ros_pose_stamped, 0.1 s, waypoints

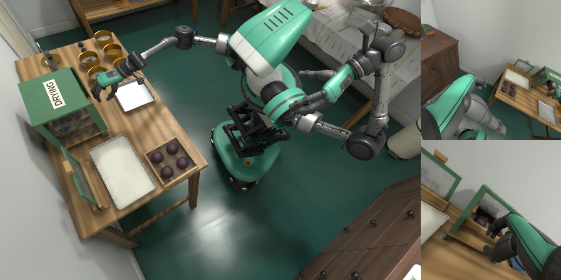R 808 -168 131, 47 6 -88, 88 10 47, 22, tips 15 28 124, 24 66 125, 7 66 126, -10 40 66, -22 39 59. L 244 285 433, 45 -63 -63, -66 -72 24, 96, tips 15 12 123, 21 -106 124, 4 -106 125, -13 -107 122, -28 -104 102. Base. Camera 699 576 891, -27 -43 -86, -91 41 8
right_pose: {position: {x: 0.8078, y: -0.1679, z: 0.1313}, orientation: {x: 0.645, y: 0.724, z: 0.184, w: 0.160}}
right_gripper: {position: 0.0221}
right_thumb: {thumb_x: 0.0149, thumb_y: 0.0284, thumb_z: 0.1243}
right_index: {index_x: 0.0239, index_y: 0.0655, index_z: 0.1252}
right_middle: {middle_x: 0.0066, middle_y: 0.0656, middle_z: 0.1257}
right_ring: {ring_x: -0.0098, ring_y: 0.0397, ring_z: 0.0657}
right_little: {little_x: -0.0216, little_y: 0.0391, little_z: 0.0593}
left_pose: {position: {x: 0.2438, y: 0.2850, z: 0.4325}, orientation: {x: 0.859, y: -0.280, z: 0.347, w: 0.252}}
left_gripper: {position: 0.0960}
left_thumb: {thumb_x: 0.0150, thumb_y: 0.0120, thumb_z: 0.1231}
left_index: {index_x: 0.0211, index_y: -0.1056, index_z: 0.1242}
left_middle: {middle_x: 0.0039, middle_y: -0.1062, middle_z: 0.1253}
left_ring: {ring_x: -0.0126, ring_y: -0.1069, ring_z: 0.1215}
left_little: {little_x: -0.0282, little_y: -0.1044, little_z: 0.1022}
base: {forward: 0.0000, left: 0.0000, turn_left: 0.000}

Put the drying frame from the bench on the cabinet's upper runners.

right_pose: {position: {x: 0.7557, y: -0.1080, z: 0.1193}, orientation: {x: 0.646, y: 0.722, z: 0.188, w: 0.163}}
right_gripper: {position: 0.0219}
right_thumb: {thumb_x: 0.0149, thumb_y: 0.0287, thumb_z: 0.1243}
right_index: {index_x: 0.0239, index_y: 0.0659, index_z: 0.1250}
right_middle: {middle_x: 0.0066, middle_y: 0.0655, middle_z: 0.1257}
right_ring: {ring_x: -0.0098, ring_y: 0.0396, ring_z: 0.0658}
right_little: {little_x: -0.0215, little_y: 0.0392, little_z: 0.0597}
left_pose: {position: {x: 0.2439, y: 0.2859, z: 0.4323}, orientation: {x: 0.859, y: -0.281, z: 0.347, w: 0.251}}
base: {forward: -0.0001, left: -0.0001, turn_left: 0.000}
